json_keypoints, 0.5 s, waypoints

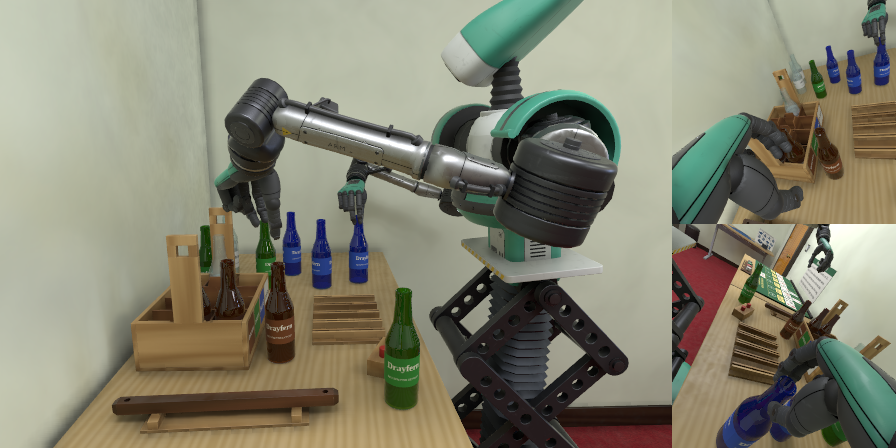R 308 -347 970, -3 33 -94, 31 90 30, 21, tips 16 28 124, 24 65 125, 6 64 125, -10 40 62, -21 40 56. L 502 252 1093, -13 -29 -95, -50 84 -18, 42, tips 15 -18 124, 23 -75 125, 7 -75 125, -10 -40 66, -22 -39 60. Base. Camera 418 922 1238, -3 -98 -21, -100 4 -1
{"right": {"points": [310.8, -387.0, 1083.0, 301.3, -365.7, 963.5, 314.1, -329.2, 975.9], "thumb": [15.5, 28.5, 124.0], "index": [24.0, 64.5, 124.8], "middle": [6.1, 63.6, 125.0], "ring": [-9.7, 40.1, 62.0], "little": [-20.9, 40.2, 55.9]}, "left": {"points": [518.3, 285.8, 1207.2, 486.8, 277.7, 1087.6, 518.0, 225.3, 1099.1], "thumb": [14.8, -18.5, 124.1], "index": [23.4, -75.5, 125.3], "middle": [6.7, -75.5, 124.8], "ring": [-10.0, -39.9, 65.6], "little": [-21.7, -39.2, 59.5]}, "base": [0.0, 0.0, 0.000]}

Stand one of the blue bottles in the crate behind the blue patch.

{"right": {"points": [329.0, -332.2, 1118.3, 324.9, -304.0, 1001.0, 335.4, -281.9, 1008.7], "thumb": [16.6, 52.2, 115.1], "index": [22.0, 53.2, 121.3], "middle": [5.8, 50.9, 120.2], "ring": [-9.7, 40.5, 57.6], "little": [-21.0, 40.6, 52.9]}, "left": {"points": [518.1, 286.1, 1207.3, 486.7, 278.0, 1087.7, 517.9, 225.5, 1099.1], "thumb": [14.9, -17.9, 124.2], "index": [23.4, -75.5, 125.2], "ring": [-10.0, -39.9, 65.4], "little": [-21.1, -39.2, 59.0]}, "base": [0.0, -0.1, 0.000]}
